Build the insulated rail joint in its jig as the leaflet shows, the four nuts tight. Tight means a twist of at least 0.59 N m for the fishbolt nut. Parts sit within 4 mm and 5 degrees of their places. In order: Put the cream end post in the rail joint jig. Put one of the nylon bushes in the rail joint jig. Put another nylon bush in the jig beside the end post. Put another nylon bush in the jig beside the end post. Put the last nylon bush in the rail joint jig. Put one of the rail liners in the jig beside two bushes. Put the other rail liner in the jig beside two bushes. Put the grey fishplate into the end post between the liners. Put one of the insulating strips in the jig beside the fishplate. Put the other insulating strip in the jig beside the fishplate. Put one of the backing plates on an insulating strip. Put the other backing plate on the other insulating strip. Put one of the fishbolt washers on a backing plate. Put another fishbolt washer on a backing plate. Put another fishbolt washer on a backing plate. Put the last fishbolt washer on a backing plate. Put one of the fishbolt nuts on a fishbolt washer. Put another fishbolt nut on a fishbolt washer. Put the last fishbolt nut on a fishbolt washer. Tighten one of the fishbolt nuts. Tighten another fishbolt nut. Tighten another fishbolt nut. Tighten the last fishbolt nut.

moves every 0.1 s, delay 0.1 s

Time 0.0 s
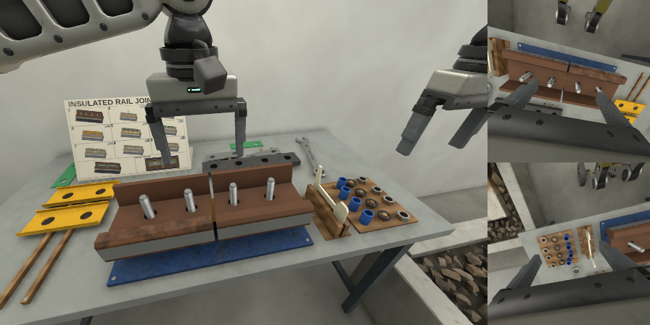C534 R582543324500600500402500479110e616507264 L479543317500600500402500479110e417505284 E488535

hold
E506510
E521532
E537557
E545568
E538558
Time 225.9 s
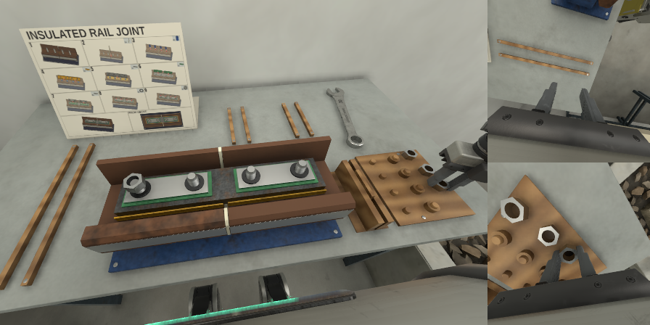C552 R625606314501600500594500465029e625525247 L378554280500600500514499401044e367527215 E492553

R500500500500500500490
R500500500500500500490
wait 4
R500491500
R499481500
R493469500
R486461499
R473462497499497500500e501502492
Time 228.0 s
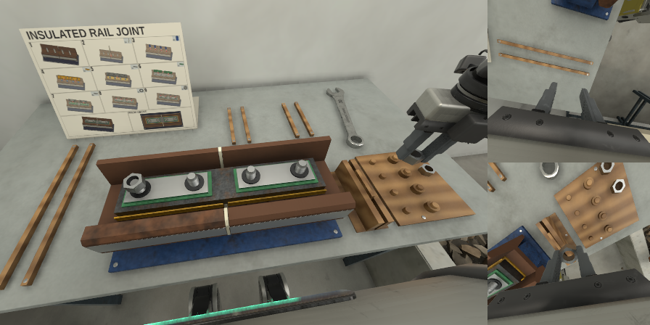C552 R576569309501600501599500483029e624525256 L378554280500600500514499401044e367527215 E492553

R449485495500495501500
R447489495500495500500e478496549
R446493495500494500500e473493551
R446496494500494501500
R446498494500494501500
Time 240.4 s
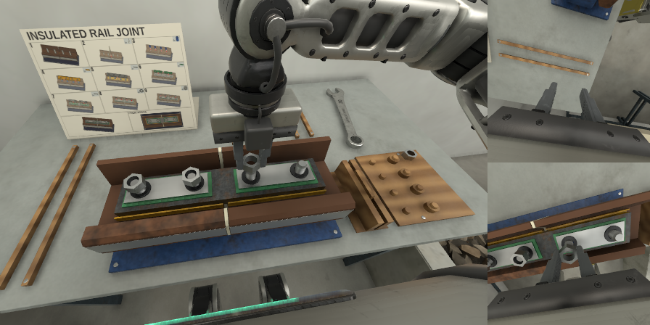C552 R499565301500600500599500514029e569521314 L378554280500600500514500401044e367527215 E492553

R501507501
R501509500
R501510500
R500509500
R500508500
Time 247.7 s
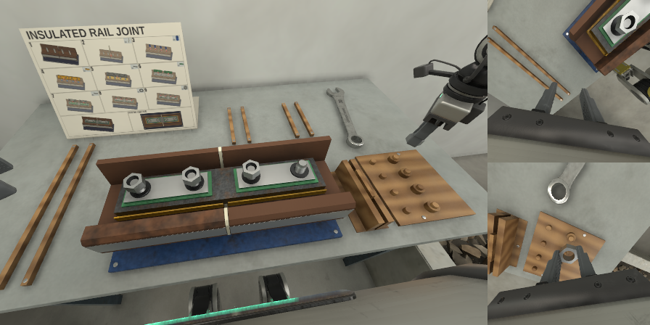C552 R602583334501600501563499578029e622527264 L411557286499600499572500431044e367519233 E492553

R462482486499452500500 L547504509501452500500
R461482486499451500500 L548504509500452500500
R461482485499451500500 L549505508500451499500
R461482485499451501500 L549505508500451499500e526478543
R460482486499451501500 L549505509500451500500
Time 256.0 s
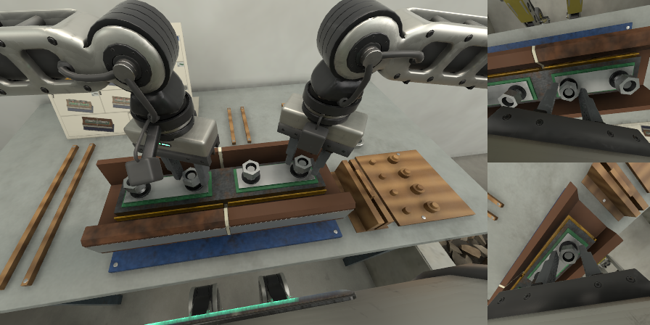C552 R524572305500600500592500461040e596525302 L472571297500600500401500513040e400518288 E492553

R500500500500447499500e499500501 L500500500500446500500
R500500500499447500500 L500500500500446499500
R500500500499446500500 L500500500500447499500
R500500500500446500500 L500500500500447500500
R500500500500447500500 L500500500500447500500e501492499
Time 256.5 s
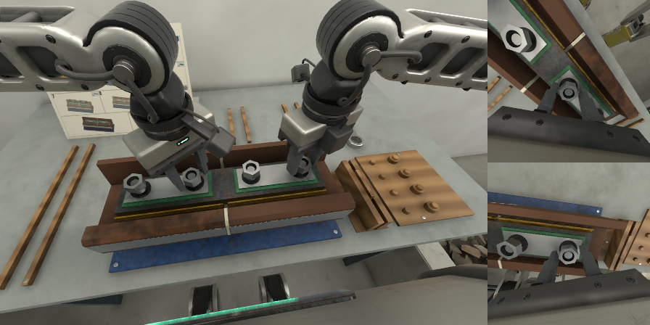C552 R524572305500600500582500557040e595526302 L472572297501600500436501423040e400516288 E492553

R500500500500447500500e500499500 L500500500500447500500
R500500500500447500500 L500500500500447500500
R500500500500447500500 L500500500500447499500
R500500500499447500500 L500500500500446499500
R500500500499446500500 L499500500499446500500e500492498
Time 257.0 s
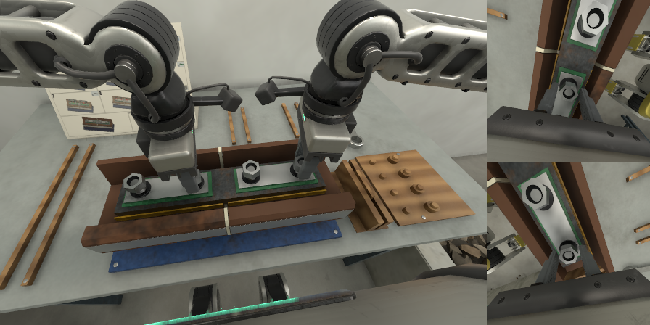C552 R524572305500600501496499600040e595527302 L472572297500600501530501405040e401512287 E492553

R500500500500446500500 L500500500499447500500
R500500500500447500500e500499500 L500500500500447500500
R500500500500447500500 L500500500500447500500
R500500500500447500500 L500500500500447500500
R500500500500447500500 L500500500500447500500
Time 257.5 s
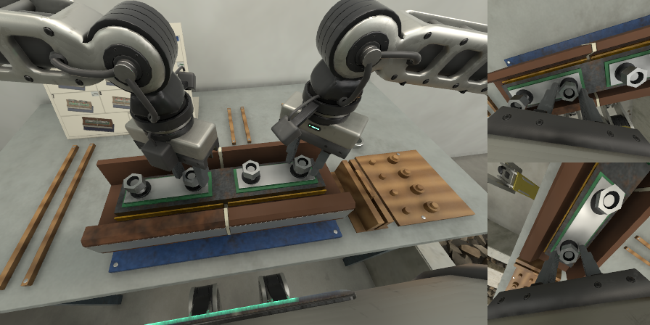C552 R524572305500600500413500550040e595528302 L472572297500600500597500475040e401508286 E492553

R500500500500447500500 L500500500500447500500
R500500500500446500500 L500500500500446500500e502491498
R500500500500446500500e499498500 L500500500500446500500
R500500500500447499500 L500500500500447500500
R500500500500449499500 L500500500500449500500
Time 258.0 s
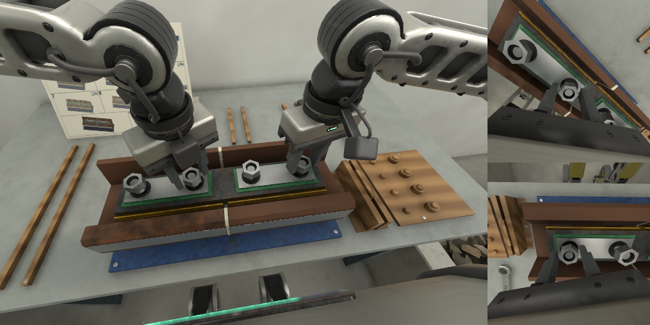C552 R524572305500600500412500453040e595529302 L472572297500600501572500569040e402504286 E492553

R500500500500465500500 L500500500500465499500
R500500501500486500500 L500500500500486500500
R500500500500497500500
R500500500500500500460 L500500500500500500460
hold
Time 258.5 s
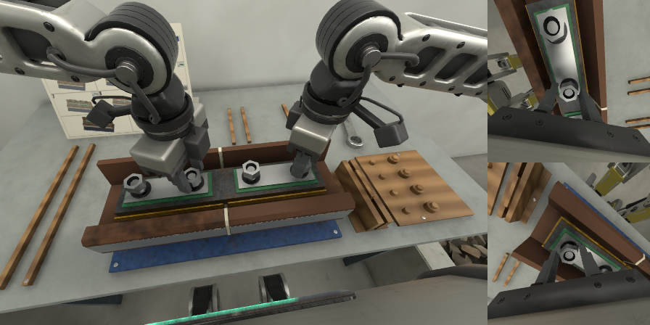C552 R524572305501600500446501416040e595529302 L472572297500600501529499596040e402502285 E492553

hold
L500500500
R500500501500502500500 L500500500500502500500
R500500501500518500500 L500500500500518500500
R500500500500539500500 L500500500500539500500
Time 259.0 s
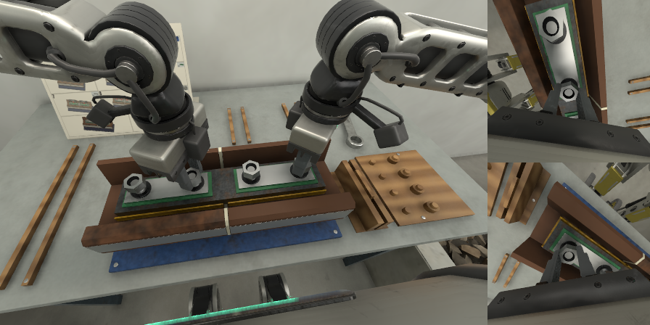C552 R524572305500600500443500418029e595529302 L472572297500600501533499594029e402503285 E492553

R500500501500551500500 L500500500500550500500
R500500501500554500500 L500500500500553500500e499506501
R501501501501554500500e502495499 L500500500500554500500
R501501501501554500500 L500500500500553500500
R501501501500553500500 L500500500500553500500
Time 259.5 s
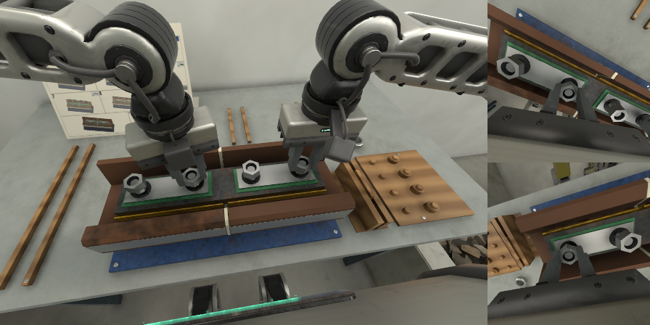C552 R524572305500600500400500499029e595529302 L472572297501600500596499528029e401506286 E492553

R501501501501553500500 L500500500500554500500
R501501501501554500500 L500500500501554500500
R501501501501554500500 L500500500501553500500
R501501501501554500500e501496500 L499500500501553500500e500503500
R501501501501554500500 L499500500501553500500
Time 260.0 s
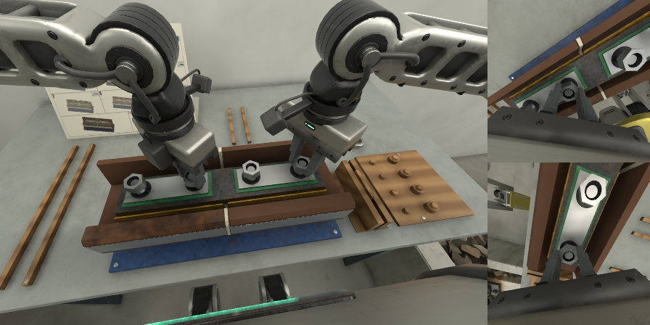C552 R524572305500600500445500584029e595528302 L472572297501600500575500434029e401511287 E492553

R501501501501554499500 L499500500501553500500
R501501500501553499500 L499500500501553500500
R501501500501553500500 L499500500501554500500
R501501500501554499500e501496500 L499500500501554500500
R501501500501554499500 L499501500501553500500
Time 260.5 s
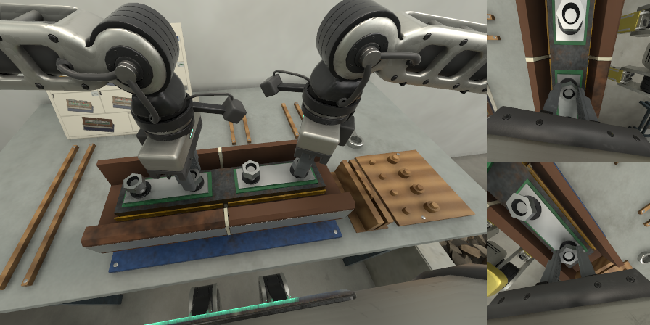C552 R524572305500600500542500591029e595527302 L472572297500600500484500401029e400514287 E492553

R501501500501554499500 L499501500501553500500
R501501500500553499500 L499501501501553500500
R501501500500553499500 L499501501501553500500e498502499
R501501500500553499500e500495500 L499501501501554500500e499500499
R501501500500553499500 L499501501501554500500
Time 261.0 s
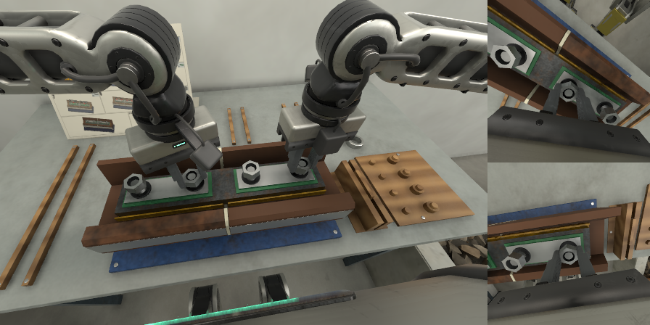C552 R524572305500600500599500513029e596526302 L472572297500600500408500460029e400516288 E492553

R501501500500554499500 L500501501501553500500
R501501500500554499500 L500501501501553499500
R501501500500553499500 L500501501501553499500
R500501500500552499500 L500501501501552500500
R500501500500535499500 L500501501500536500500
